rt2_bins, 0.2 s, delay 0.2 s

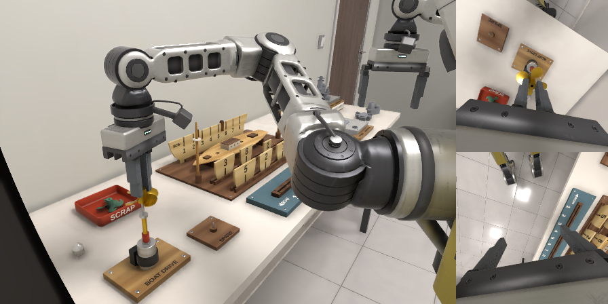R 403 17 1094, 0 0 -100, 0 100 0, 110. L 128 523 987, 0 0 -100, -95 30 0, 15. Base. Camera -372 328 1265, 92 7 -38, 9 -100 1

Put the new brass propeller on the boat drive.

0 128 128 128 128 128 128 0 128 128 120 128 128 128 239 128 128 128
